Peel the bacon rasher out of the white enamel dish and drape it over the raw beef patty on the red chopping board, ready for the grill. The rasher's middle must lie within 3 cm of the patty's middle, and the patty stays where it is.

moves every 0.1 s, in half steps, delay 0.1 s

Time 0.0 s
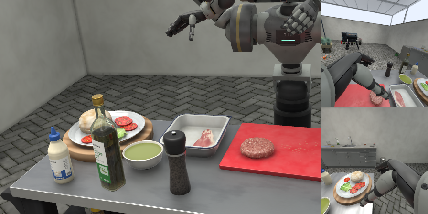C523 R505595624449572454423485562081t513490603i518589604m503590605r489590602l476588586e511550697 L584585573422562500515519597081t513510603i518411604m503411605r489410602l476412586e680608564

hold
Rm500499500
Ri498500500m500484499r500491501l500498501
Ri496500500m500463488r500464495l502480506
Ri496500500m501454468r502447472l505455497
Rm502466464r502458456l506449473
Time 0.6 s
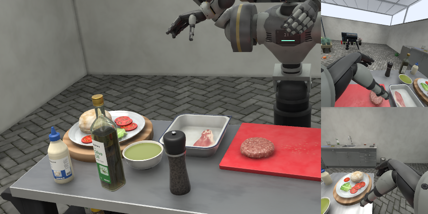C523 R505595624449572454423485562068t513490603i514589604m504551591r490551595l479564591e511550697 L584585573422562500515519597081t513510603i518411604m503411605r489410602l476412586e680608564

Rm501486474r502482464l503470461
Rl501491470
Rm500499495l500500489
Ri499499500m500500496r500501496l501500496
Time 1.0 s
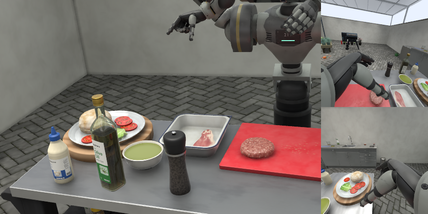C523 R505595624449572454423485562060t513489603i513588604m505537565r492533559l482532553e511550697 L584585573422562500515519597081t513510603i518411604m503411605r489410602l476412586e680608564

R498504485t500503501i499496501
R494508464t500507501i500493499
R492510449t500509499i500493494
R492512444t500510494i500491490
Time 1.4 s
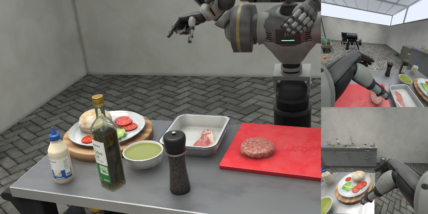C523 R504597618449573454423485562048t513496604i513578604m505537562r492534556l482532551e512548690 L584585573422562500515519597081t513510603i518411604m503411605r489410602l476412586e680608564

R494508459t500510489i500492488
R498504482t500510488i500491491
Rt500510492i501491496
Rt500511496i501491499
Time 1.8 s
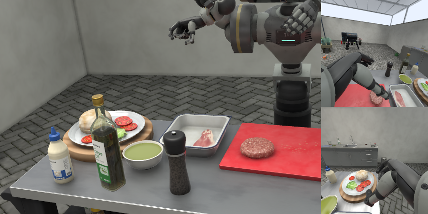C523 R503598612449572454423485562029t513510592i513566592m505537562r492534556l482532551e513546684 L584585573422562500515519597081t513510603i518411604m503411605r489410602l476412586e680608564

Rt501510499i501495500
Rt501504500i501495500
Rt500501500i500497500
hold
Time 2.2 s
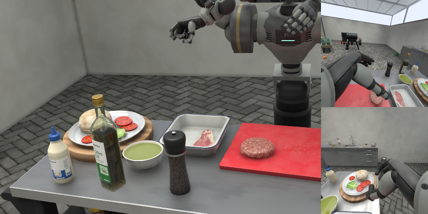C523 R503598612449572454423485562017t514518591i514559592m505537562r492534556l482532551e513546684 L584585573422562500515519597081t513510603i518411604m503411605r489410602l476412586e680608564

R498500501t500501500
R490500504495504496500t500501499i500498499l500500499
R480498510486512492500t500506498i501493497m500500499r500500498l500500498
R468496517477518489500t500502500i500500499m501500500r500499500l500501500e486518530
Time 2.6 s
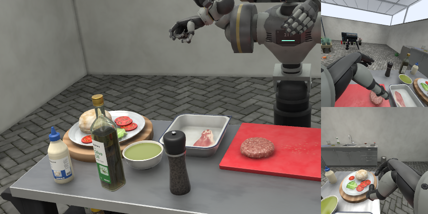C523 R501598613449572452425490566014t514520590i514556591m505537562r492534555l482533550e511548687 L584585573422562500515519597081t513510603i518411604m503411605r489410602l476412586e680608564

R457498522468526482500i500502501m500500501r500500501e482522544
R447500528460534477500m500500501r500500501l500500501e478534551
R438508533454540472500e470546558
R432518535449546466500e465560561
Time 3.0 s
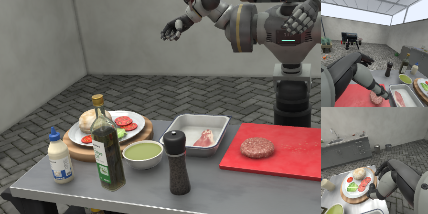C523 R490598619448565445444523580014t514521591i514558592m505537562r492534556l482533550e506556698 L584585573422562500515518597081t513510603i518411604m503411605r489410602l476412586e680608564

R432528535444550462500e462572561
R434540531441554457500e461584555
R440554521440556452500e460596546
R449568508443558448500e461604531
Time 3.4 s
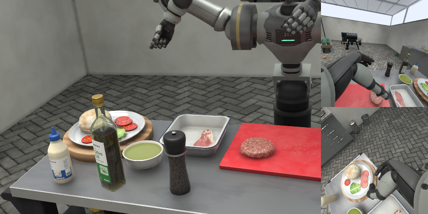C523 R476606625444556439492569572014t514521591i514558592m505537562r492534556l482533550e498574710 L584585573422562500515519597081t513510603i518411604m503411605r489410602l476412586e680608564

R461578491448558445500e462610514
R478582471454556441500e464610494
R493582450460552438500e465608474
R510578433465546439500e469600458 Le501496502
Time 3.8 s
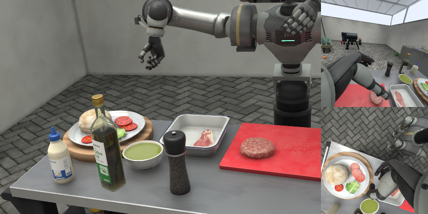C523 R470624619444560442550579534014t514521591i514558592m505537562r492534556l482533550e490598709 L584585573422562500515519597081t513510603i518411604m503411605r489410602l476412586e680608564

R528570419473542441500e474592443
R542560408480536444500e480576430
R552546402487530449500e485560422
R559532405493526455500e490544419
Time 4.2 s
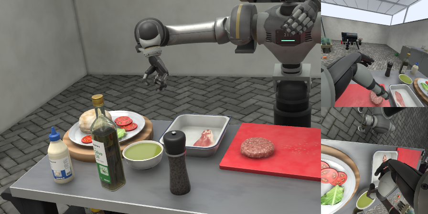C523 R479638600457572446585553503014t514521591i514558592m505537562r492534556l482533550e485615694 L584585573422562500515519597081t513510603i518411604m503411605r489410602l476412586e680608564

R562522410496520460500e495532419
R562514417500516465500e499520426
R560506430502514473500e501512433
R552500443502510480500e503506444
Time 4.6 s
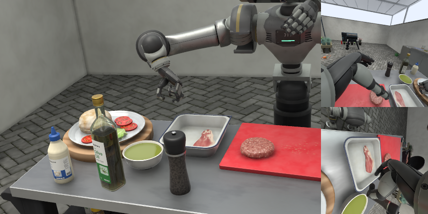C523 R494641580471582451596527490014t514521591i514558592m505537562r492534556l482533550e484620677 L584585573422562500515519597081t513510603i518411604m503411605r489410602l476412586e680608564

R541500456502508485500e504502457
R529498468503506489500e504500469
R517498482501502494500e503498482
hold
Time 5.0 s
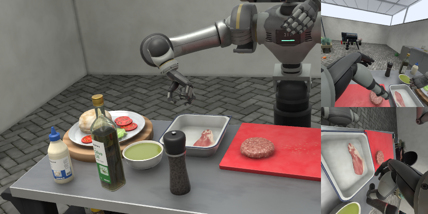C523 R499641574475585453597521487014t514521591i514558592m505537562r492534556l482533550e485620669 L584585573422562500515519597081t513510603i518411604m503411605r489410602l476412586e680608564

R502500499499500498500
hold
hold
hold
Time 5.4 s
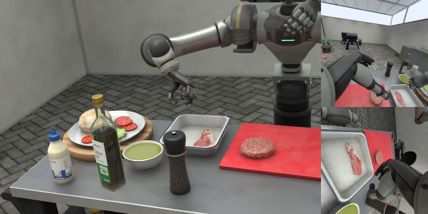C523 R500641574476585453597520487014t514521591i514558592m505537562r492534556l482533550e485620669 L584585573422562500515519597081t513510603i518411604m503411605r489410602l476412586e680608564

hold
hold
R504516495509498495500
R508532486519498488500
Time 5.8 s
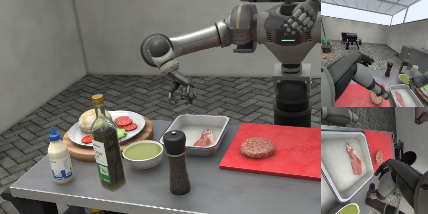C523 R500642574477586455597519488014t514521591i514558592m505537562r492534556l482533550e485621668 L584585573422562500515519597081t513510603i518411604m503411605r489410602l476412586e680608564

R509542480524496485500
R511546479526496484500
R512548481527496483500
R510548482527496483500
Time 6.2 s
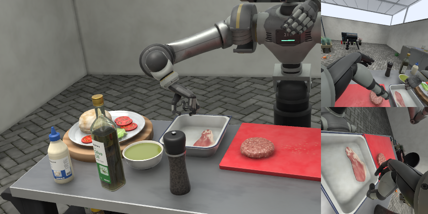C523 R503653570490595472599509493014t514521591i514558592m505537562r492534556l482533550e488625656 L584585573422562500515519597081t513510603i518411604m503411605r489410602l476412586e680608564

R508550483527496483500
R507550484527496483500
R506552487527496483500
R504552488526496484500
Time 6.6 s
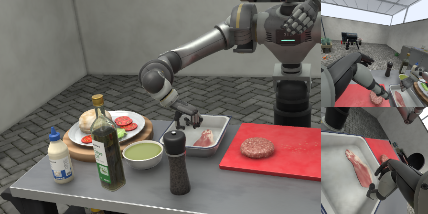C523 R505665567505600495600495497014t514521591i514558592m505537562r492534556l482533550e494628644 L584585573422562500515519597081t513510603i518411604m503411605r489410602l476412586e680608564

R504552491517498490500
R502548492
R501536497
R501520497500500500500
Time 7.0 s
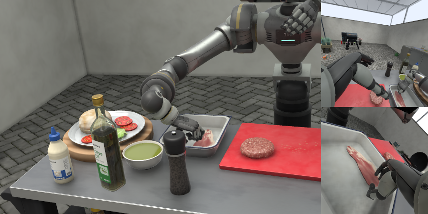C523 R505674566508600500600492497014t514521591i514558592m505537562r492534556l482533550e498632638 L584585573422562500515519597081t513510603i518411604m503411605r489410602l476412586e680608564

R499508498
R500504500
hold
hold
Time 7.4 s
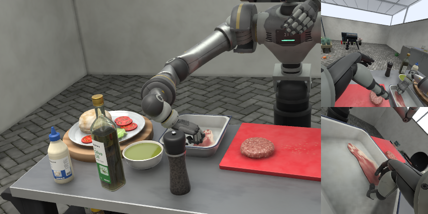C523 R506675566509600500600491497014t514521591i514558592m505537562r492534556l482533550e499632638 L584585573422562500515519597081t513510603i518411604m503411605r489410602l476412586e680608564

hold
R499502498
R499506498
R500510500
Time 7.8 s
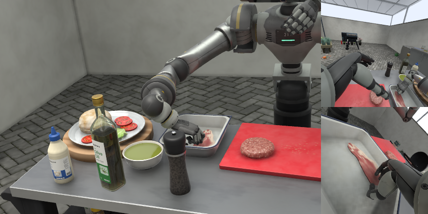C523 R505676566509600500600491497014t514521591i514558592m505537562r492534556l482533550e499632637 L584585573422562500515519597081t513510603i518411604m503411605r489410602l476412586e680608564

R500510500
R500510500
R502512499
R502512499
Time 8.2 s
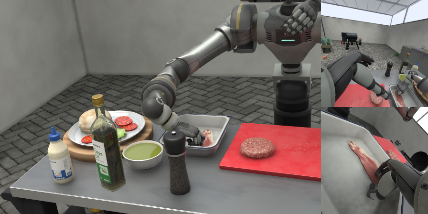C523 R505678566509600500600491497014t514521591i514558592m505537562r492534556l482533550e499633637 L584585573422562500515519597081t513510603i518411604m503411605r489410602l476412586e680608564

R500512500
R500516500
R500500500
Ri499501500
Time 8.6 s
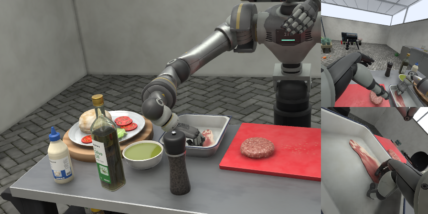C523 R505678566508600500600492497014t514521590i514558591m505537562r492534556l482533550e499633637 L584585573422562500515518597081t513510603i518411604m503411605r489410602l476412586e680608564

Rt501499501
hold
hold
hold
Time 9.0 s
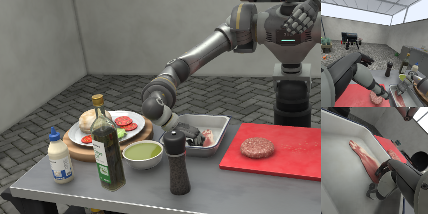C523 R505678566508600500600492497014t514521590i514559591m505537562r492534556l482533550e499633637 L584585573422562500515519597081t513510603i518411604m503411605r489410602l476412586e680608564

R500506500t500503500i500498500
R500508500t500505500i500495500
R502508499
R502508499i500495500
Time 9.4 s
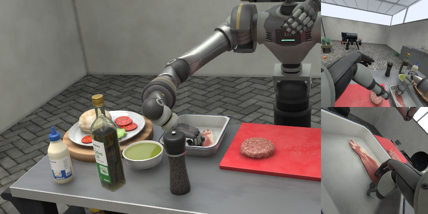C523 R505678566508600500600492497009t514525590i514555591m505537562r492534556l482533550e499633637 L584585573422562500515519597081t513510603i518411604m503411605r489410602l476412586e680608564

Ri500496501
Ri500496501
Rt500502501i500495500
Ri501495500
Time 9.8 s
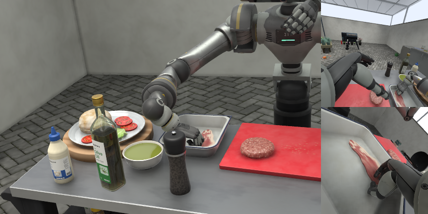C523 R506679566509600500600491497005t514526590i515551592m505537562r492534556l482533550e499633637 L584585573422562500515519597081t513510603i518411604m503411605r489410602l476412586e680608564

Rt500503501i500495500
Ri500495500
Rt500503500i500495500
Rt500503500
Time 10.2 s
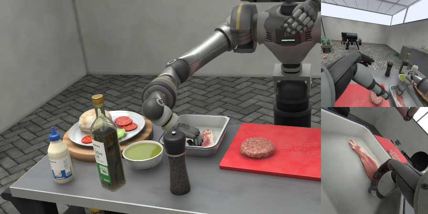C523 R506679566509600500600491497000t514529590i516546591m505537562r492534556l482533550e499633637 L584585573422562500515519597081t513510603i518411604m503411605r489410602l476412586e680608564

Rt500503501i500496500
Rt500504500i500500501
hold
Rt501504500i500501500
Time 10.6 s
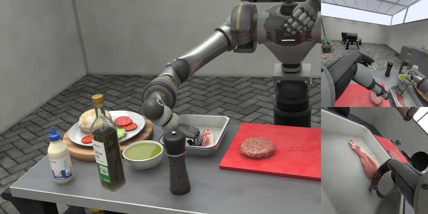C523 R506679566509600500600491497000t514532590i516544592m505537562r492534556l482533550e500633637 L584585573422562500515519597081t513510603i518411604m503411605r489410602l476412586e680608564

Rt501504500
hold
Rt500504500
Rt500504500
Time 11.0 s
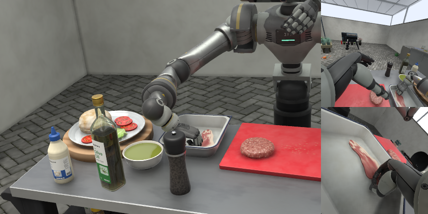C523 R505679566509600500600491497000t514535591i516546591m505537562r492534556l482533550e500633637 L584585573422562500515519597081t513510603i518411604m503411605r489410602l476412586e680608564

R500506500t500500499
R501498502t501503498i501496498m500500499r500500499l500500499
R502488503498500501500t501505497i501494497m500500497r500500497l501500498
R505472504491500501500t501507496i501493496
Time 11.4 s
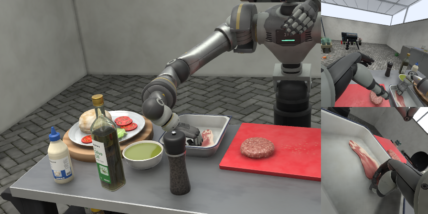C523 R506678566508600500600492497000t514535590i516545591m505537561r492534555l482533549e499633638 L584585573422562500515519597081t513510603i518411604m503411605r489410602l476412586e680608564

R507458507484500501500i501494497m500500497r500500497l501500498
R512446512478500502500m500500497l501500498
R513438513472500503500r500500498
R516432514468500505500m500500497r500500498l500500498
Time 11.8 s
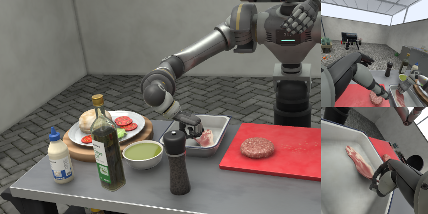C523 R508666568506598483600493499000t514535590i516545591m505537557r492533552l483533547e493631648 L584585573422562500515519597081t513510603i518411604m503411605r489410602l476412586e680608564

R516432514469502507500r500500498l500500498
R517436516470504509500m500500498r500500498l500500498
R516442514470504509500m500500498r500501498l500500498
R515450512475502508500m500500498
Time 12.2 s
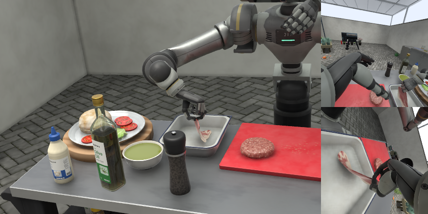C523 R511652570499592461600500497000t514535590i516545592m505537555r492534549l482533544e488627660 L584585573422562500515519597081t513510603i518411604m503411605r489410602l476412586e680608564

R511460510481502507500m500501498r500501499l500501499
R506478506489502502500r500501499
R501494502496500500500
Rl500501499
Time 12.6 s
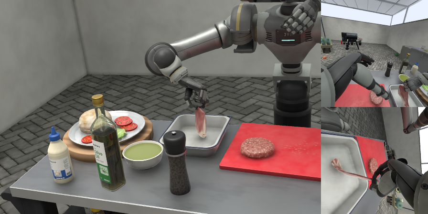C523 R513646571495588452600503496000t514535590i516545592m505538553r492535548l482534543e487626665 L584585573422562500515519597081t513510603i518411604m503411605r489410602l476412586e680608564

Rr499501499
R500500500
hold
hold
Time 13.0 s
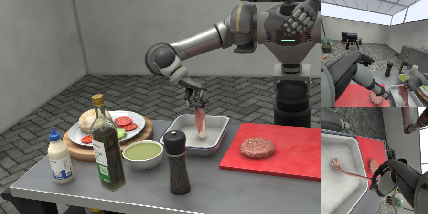C523 R513646571495588452600503496000t514535590i516545592m505538553r491536547l482535543e487626665 L584585573422562500515519597081t513510603i518411604m503411605r489410602l476412586e680608564

hold
hold
R504486495
R508468490501502497500
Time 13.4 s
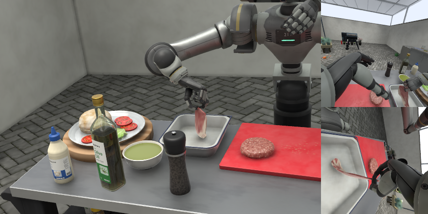C523 R513645571495588452600503496000t514535590i516545592m505538553r491536547l482535543e487626664 L584585573422562500515519597081t513510603i518411604m503411605r489410602l476412586e680608564

R514454484501504497500
R522448479499506498500
R536446471499506498500
R546450460500506496500
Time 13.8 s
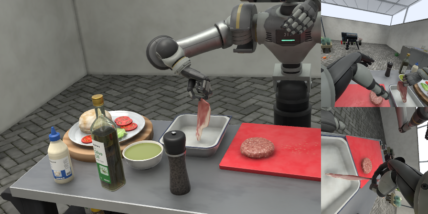C523 R518634566495588452600501493000t514535590i516545592m505538553r491536547l482535543e488623657 L584585573422562500515519597081t513510603i518411604m503411605r489410602l476412586e680608564

R554468450500506496500
R555490445500506496500
R551516445498506497500
R545538447498506497500
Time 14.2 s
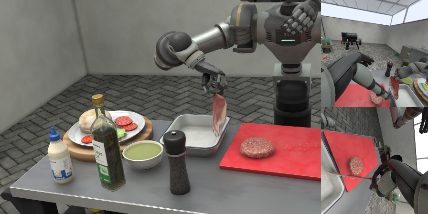C523 R529631554496588452599498488000t514535590i516545592m505538553r491536547l482535543e492623645 L584585573422562500515519597081t513510603i518411604m503411605r489410602l476412586e680608564

R543554455501506497500
R542558465499506498500
R545560477499506498500
R549556484
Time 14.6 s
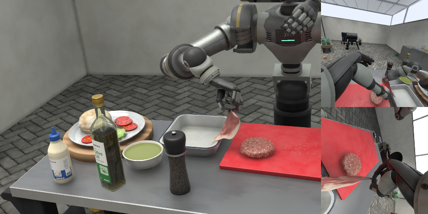C523 R539643546495588452599496484000t514535590i516545592m505538553r491536547l482535543e497628639 L584585573422562500515519597081t513510603i518411604m503411605r489410602l476412586e680608564

R552556489499502498500
R554552493499500498500
R554548493
R556544492
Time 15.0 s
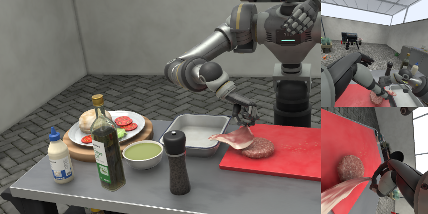C523 R551655544496588452598495483000t514535590i516545592m505538553r491536547l482535543e500634636 L584585573422562500515519597081t513510603i518411604m503411605r489410602l476412586e680608564

R556542489
R557538486
R551534487
R544528487
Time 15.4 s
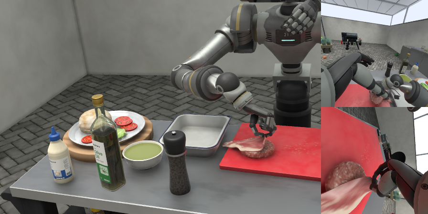C523 R563663541496588452598495483000t514535590i516545592m505538553r491536547l482535543e506639631 L584585573422562500515519597081t513510603i518411604m503411605r489410602l476412586e680608564

R533520489
R528516492
R514508496
R504502500
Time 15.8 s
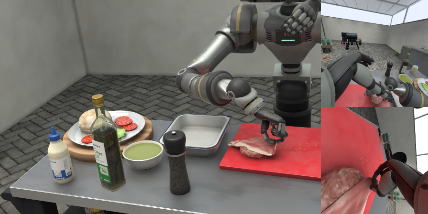C523 R569667539496588452598495483000t514536590i516545592m505538553r491536547l482535543e509641628 L584585573422562500515519597081t513510603i518411604m503411605r489410602l476412586e680608564

hold
hold
Rt501503498i500496497m500500501l500500501
Rt500494501i499505499m500499504r500500501
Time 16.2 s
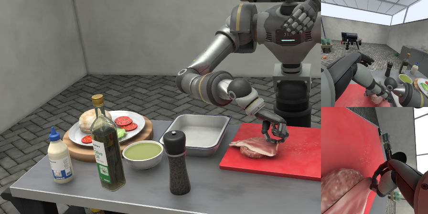C523 R569667539496588452598495483000t514535590i516545592m505538553r491536547l482535543e509641628 L584585573422562500515519597081t513510603i518411604m503411605r489410602l476412586e680608564

Rt500484501i498515500m500500505r500498506l501499504
Rt499481501i498518501m500499507r500498507l501498506
Rt499486501m500499506
Rt499493500r500500503l500499503
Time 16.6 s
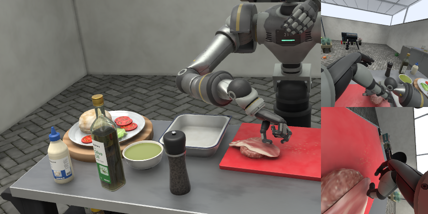C523 R569667539496588452598495483020t513517591i514563592m505536561r491534554l482533549e509641629 L584585573422562500515519597081t513510603i518411604m503411605r489410602l476412586e680608564

hold
hold
R500498500
R500494500
